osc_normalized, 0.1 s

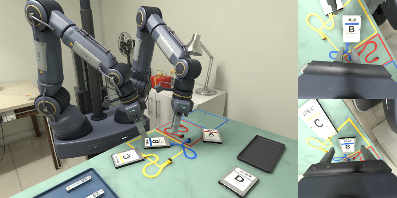R 350 74 921, 14 31 -94, -91 42 0, 84. L 415 171 927, -7 -16 -99, -86 51 -2, 23. Camera 882 -207 1262, -81 47 -35, 50 86 -1

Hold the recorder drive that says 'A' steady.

[0.000, 0.000, 0.000, 0.000, 0.000, 0.000, -0.53, 0.003, 0.001, 0.000, -0.023, -0.050, -0.321, -0.14]
